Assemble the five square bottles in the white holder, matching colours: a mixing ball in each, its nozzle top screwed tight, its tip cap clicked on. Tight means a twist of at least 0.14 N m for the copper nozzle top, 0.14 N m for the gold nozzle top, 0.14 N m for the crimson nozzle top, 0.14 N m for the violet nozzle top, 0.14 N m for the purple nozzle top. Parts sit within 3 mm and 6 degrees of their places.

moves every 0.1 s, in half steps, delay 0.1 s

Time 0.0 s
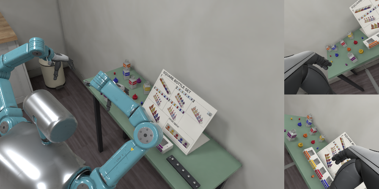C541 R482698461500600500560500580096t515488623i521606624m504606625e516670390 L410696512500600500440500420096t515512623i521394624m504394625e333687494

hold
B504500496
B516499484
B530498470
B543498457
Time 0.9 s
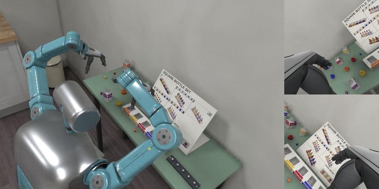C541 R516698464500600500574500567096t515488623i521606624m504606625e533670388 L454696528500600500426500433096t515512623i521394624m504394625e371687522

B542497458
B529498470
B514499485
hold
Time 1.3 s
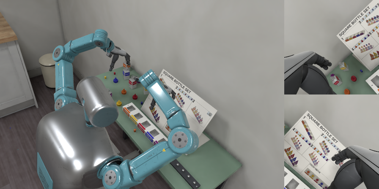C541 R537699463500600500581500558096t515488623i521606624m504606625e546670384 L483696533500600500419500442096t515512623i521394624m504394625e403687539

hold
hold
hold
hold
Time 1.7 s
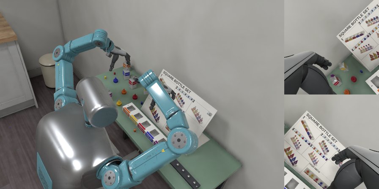C541 R536698462500600500581500558096t515488623i521606624m504606625e547670384 L482696533500600500419500442096t515512623i521394624m504394625e404687539

hold
R502502498 L498502498500502500500m500501500
R513510490500496500500 L488508498500514500500t500494501i500506501m500506500
R525520478500492500500 L475516494500526500500t500489501i500511501m500512500
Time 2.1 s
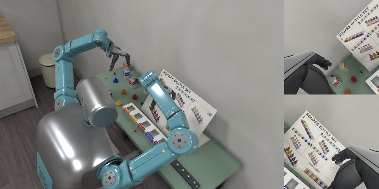C541 R537699462500600500581500558096t515488623i521606624m504606625e547670384 L482696533500600500418500443096t515512623i521395624m504394625e404687539

R540534461500486500500 L471528495500534500500t500489501i500512501m500512500
R554544448500480500500 L473538496500538500500t500488500i500512500m500512500
R565552439500478500500 L476544502500540500500t500491500i500507500m500507500
R568556436500478500500 L477546506498540500500t500490500i500505500m500503500
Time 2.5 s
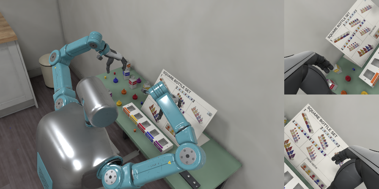C541 R548708451500600500572500569096t515488623i521606624m504606625e555681368 L476704532500600501405500470069t515495624i521412626m504411625e395697540

R570556434500476500500e515566408 L477546508498540500500t500498500i500501500m500502500
R568556436498476500500e505562406 L480548511500538500500t500496500i500502500
R565552439500478500500 L480548513500538500500t501482498i500512499m500507499
R558546446500480500500 L480548515500540500500t500499500i500501500m500502500
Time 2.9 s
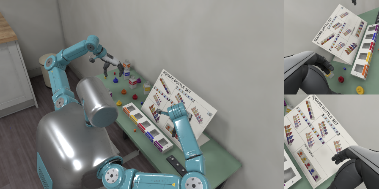C541 R563720438500600500559500581096t515488623i521606624m504606625e557695349 L471714534500600500400500498056t516487624i521417625m504414625e388706539

R544536458500486500500 L481550519500540500500t500496500i500504500m500504500
R530524473500490500500 L483550519500538500500t499508500i500496500m500500501
R516512485 L483550519500538500500
L483550519500540500500
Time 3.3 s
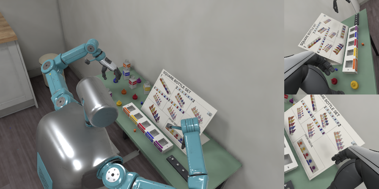C541 R570725431500600500552499585096t515488623i521606624m504606625e556701342 L468723537501600500403501524055t515487624i521418625m504416625e384710538

L483550519500540502500t500502500
L485550519500538502500
L487552518500538500500
L486552516500538500500
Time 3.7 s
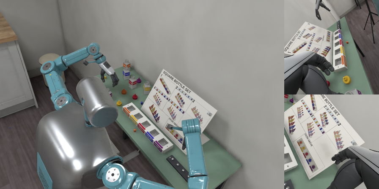C541 R570725431500600500552500585096t515488623i521606624m504606625e556702341 L464734541500600500414500551059t515490624i521416625m504416626e383713538

L486548514500536500500
L490540512502530500500
L495522507502518500500
L498508502
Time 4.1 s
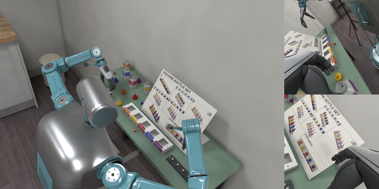C541 R570725431500600500552500585096t515488623i521606624m504606625e556702341 L462744544500600500429500570059t515490624i521416625m504416626e384714538

hold
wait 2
Ri499500500m500493500
Ri497500500m500467494
Ri495500500m501445473
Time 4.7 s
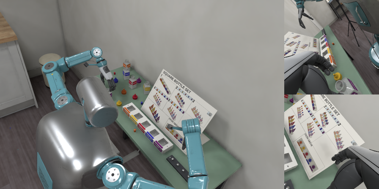C541 R570725431500600500552500585096t515488623i521606624m504605625e556702341 L462744544500600500429500571059t515490624i521416625m504416626e384714538

Ri495500500m502450457
Rm502474462
Rm501492479
hold
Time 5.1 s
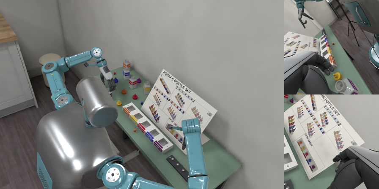C541 R570725431500600500552500585072t515488623i515605624m506544582e556702341 L462744544500600500429500571059t515490624i521416625m504416626e384714538

Rm500500494
Rm500500496
hold
Rt500504501i500491502 L500506500
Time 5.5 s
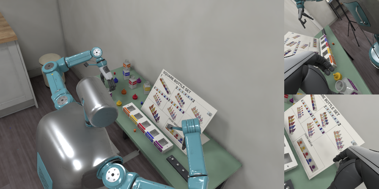C541 R570725431500600500552500585072t515488623i515605624m506544575e556702341 L462744544500600500429500571059t515490624i521416625m504416626e384714538

Rt500509502i500485502 L498524502
R500498500t500511501i500484497 L496544503
R500500500t500512500i500489492 L498554502498498500500
Rt500510496i500490485 L500554502
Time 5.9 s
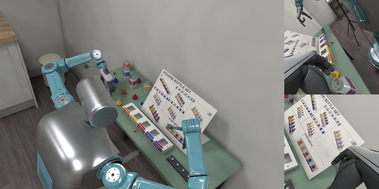C541 R570725431500600500553500585055t515496625i515590625m506543575e556702341 L461749545500600500429500571059t515490624i521416625m504416626e383715538

Rt500510490i501490486 L500544500
Rt500512483i501490491 L498528500
Rt500510486i501490497 L498512500
Rt501511491i501494499 L500504500
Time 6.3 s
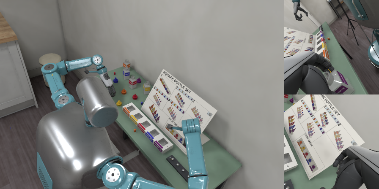C541 R570725431500600500552500585033t516512615i516576608m506543575e556702341 L461758545500600499429501570059t515490624i521416625m504416626e382717537

Rt501510497i501495500
Rt501510499i500495500
Rt500501500i501496499m500500499
Rt500505498i501491496m500500497
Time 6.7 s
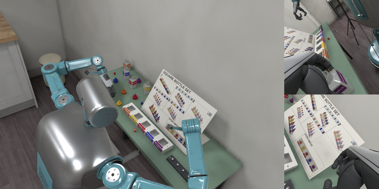C541 R570725431500600500552500585016t517524606i517568608m506543574e556702341 L461759545500600499429501570059t515490624i521416625m504416626e382717537

Rt500497500i500499500m500501500
Rt501502500m500500501 Lt500498500i500501500m500501499
Rt500503499i500498500m500500501 Lt500493500i500506500m500507499
Rt501511497i502490496m500500497 L500502500t500488500i500512500m500512500
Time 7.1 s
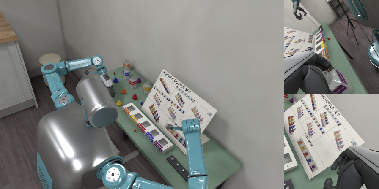C541 R570725431500600500552500585014t517525606i518565607m506544573e556702341 L461759545500600499429501570059t515490624i521416625m504416626e382717537

Rt500501500i500500501m500500501 Lt500488500i500512500m500512500
Rt500498502i499505502 Lt500498500i500501500m499500500
Rt500496502m500500502 Lt501492499i500504499m500501499
Lt501484497i500509498m500504499
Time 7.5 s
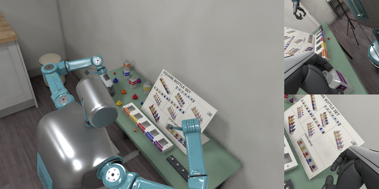C541 R570725431500600500552500585009t517529606i518564608m506543574e556702341 L461759545500600499429501570041t515481624i521425625m504425625e382717537

Lt501481495i500513497m500506498
Lt501482496
L500490500t501481495i499514497m500508498
L500476500500498502500
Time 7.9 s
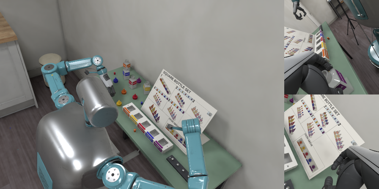C541 R570725431500600500552500585011t517529606i517565608m506543574e556702341 L461759545500600499429501570037t515478624i522427625m504426625e382717537

L509462490500492500500
L523450478500482500500
L538448459500476500500
L555452442500472500500
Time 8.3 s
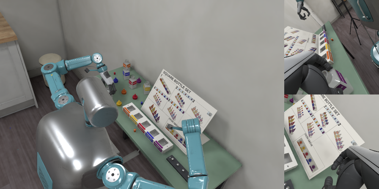C541 R570725431500600500552500585011t518529606i517565608m506543574e556702341 L463752543500600499424500565036t515478624i521427625m504426625e382716538

L566460430500468500500
L571468425500466500500
L572472423500468498500
L574476421500468498500e560468520
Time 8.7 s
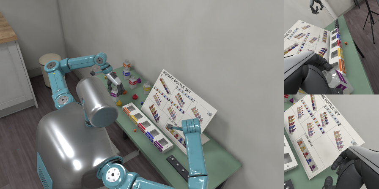C541 R570725431500600500552500585011t518529606i517565608m506543574e556702341 L476743529499600500411499546036t515478624i521427625m504426625e388713540

Re498498498 L574482421498468500500e572460519
L574484421498466500500e584458517
L574488421500466498500e595452509
L576488421500468498500
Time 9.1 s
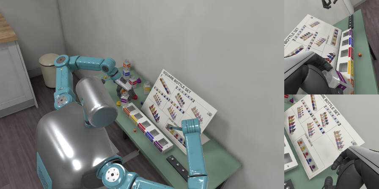C541 R570726431500600500552500585011t518529606i517565608m506543574e556702341 L492738512499600500403499524036t515478624i521427625m504426625e404705545

L574490421500468498500
L574494421500466500500
L576496421500466500500
L576496421500466498500e623448447
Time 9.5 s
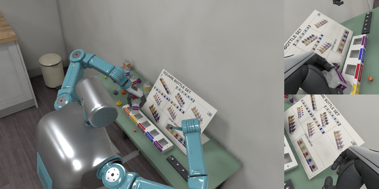C541 R570725431500600500553500585011t518529606i517565608m506543574e556701341 L510736493499600500400499497036t515478624i521427625m504426625e436691540

R500500500 L574498421500466498500e615452436
L574502421500468498500e611460425
L576506421500468498500
L574510421500466498500
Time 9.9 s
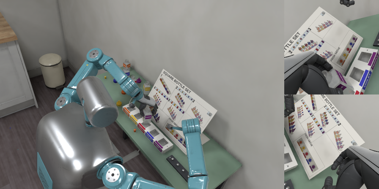C541 R570725431500600500553500585011t518529606i517565608m506543574e556702341 L525736478499600500403499476036t515478624i521427625m504426625e454684529

L571518425500468498500
L567526430500470498500
L555534442500472498500
L541540457500476498500e552528437
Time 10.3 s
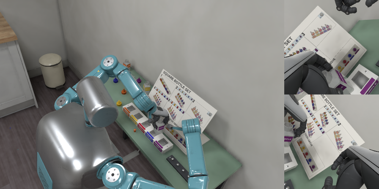C541 R570726431500600500553500585011t518529606i517565608m506543574e556701341 L540740462500600500411500454036t515478624i521427625m504426625e475683509

L524540474500484500500e539538463
L511534490500490500500e525542490
L502522498
hold
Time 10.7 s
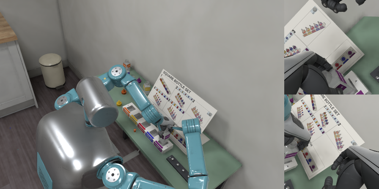C541 R570726431500600500552500585011t518529606i517565608m506543574e556702341 L546748455500600500418500442036t515478624i521427625m504426625e483690501

hold
hold
hold
L500504502
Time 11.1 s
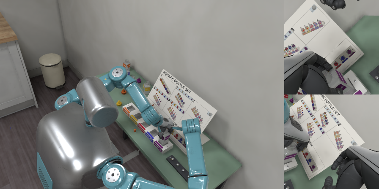C541 R570725431500600500552500585011t518529606i517565608m506543574e556702341 L546749455500600500419500442036t515478624i521427625m504426625e484691501

L498506500500500498500e503512504
L498508500e503518508
L500510500e505524507
L500512502e507526505
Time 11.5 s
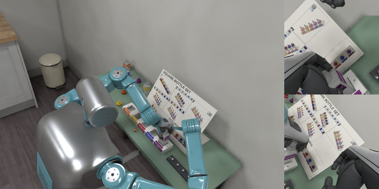C541 R570726431500600500552500585011t518529606i517565608m506543574e556701341 L546750455501600500419501442036t515478624i521427625m504426625e484693502

L500510500e505518503
L498510500e503518506
L500510500e506522501
L500512500e503516504
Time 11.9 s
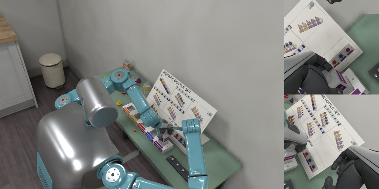C541 R570725431500600500553500585011t518529606i517565608m506543574e556702341 L546753455501600500419501442036t515478624i521427625m504426625e485698503

L500512500e502512502
L500510500
L500510500
L500510500
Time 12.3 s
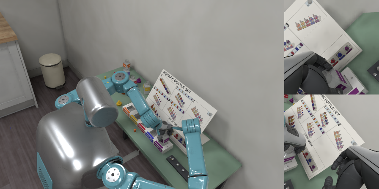C541 R570725431500600500552500585011t518529606i517565608m506543574e556702341 L546755455501600500419501442036t515478624i521427625m504426625e486701503

L500510500
L500510500
L500512500e502514502
L500508500e502514502
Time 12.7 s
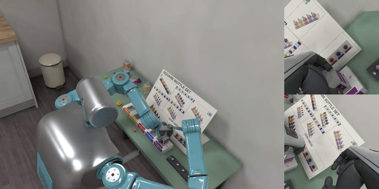C541 R570726431500600500552500585011t518529606i517565608m506543574e556702341 L546757455501600500419501442036t515478624i521427625m504426625e486702503

Le501512504
hold
hold
R500502500500498500500 Lt501481496i500513498
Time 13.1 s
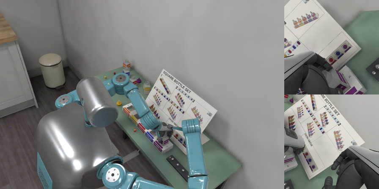C541 R570726431500600500552500585011t518529606i517565608m506543574e556702341 L546758455501600500419501442036t515478624i521427625m504426625e486704504

R494516501500494500500 Lt501491498i500506499m500503499
R488536500498488500500 Lt500501500i499500500m500499500
R482560501498478500500 Li500499500
R474580500500470500500 Lt500501500i500498500m500498500
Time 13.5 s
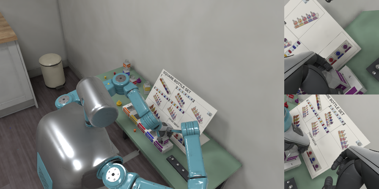C541 R568731431500600500547500588011t518529606i517565608m506543574e556703341 L546758456501600500419501442039t515480624i521426625m504425625e486704504

R470594501500466500500 Lt500501500i500498500m500498500
R468600501500466500500 L500500500t500503500i500497500m500497500
R468594501500466502500 Lt500510500i500492500m500492500
R472584501500470502500e496520490 Lt500509500
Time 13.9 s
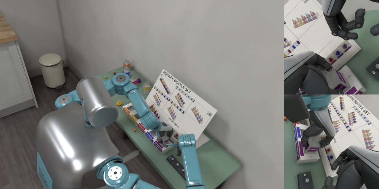C541 R562751432500600499524501597011t518528606i517565608m506543574e555711337 L546758456501600500419501442045t515482624i521423625m504422625e486704504

R478564500500476500500e497512494
R486544500502484500500e499514496
R494522499
R500508500500498500500 L500498500
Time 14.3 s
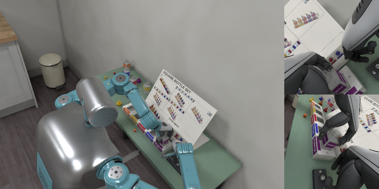C541 R557763432500600500508500600011t518528606i517565608m506543574e555715336 L546758455501600500419501442058t515490624i521417625m503416625e486704504

L500484500
R498498500 L498472500
L500454502500502500500e493470497
L499438506
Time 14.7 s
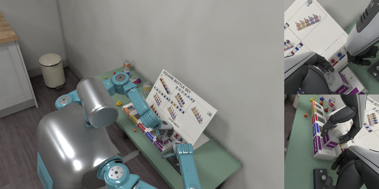C541 R557763432500600500508500600011t518528606i517565608m506543574e555715336 L546754456501600500419501442059t515490624i521417625m503416625e486703504

L490430524500502500500
L482434548500504500500
L476444573500504500500
L468456588500504502500
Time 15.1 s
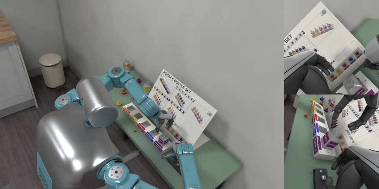C541 R557763432500600500508500600011t518528606i517565608m506543574e554715336 L543739463501600500417501444059t515490624i521417625m504416625e482696508

L463468597500504502500e435490576
L462480602500504500500e428498577
L462486602500504500500e425504571
L462490602500504502500
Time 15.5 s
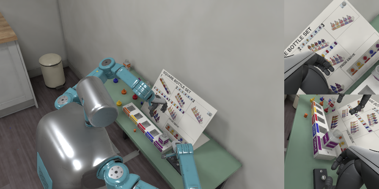C541 R557763432500600500508500600011t518528606i517565608m506543574e554715336 L535733484502600500416501446059t515490624i521417625m504416625e468694524

L462492602500504502500
L462496602500504500500
L462500604500504500500
L462500604502504502500e417518538
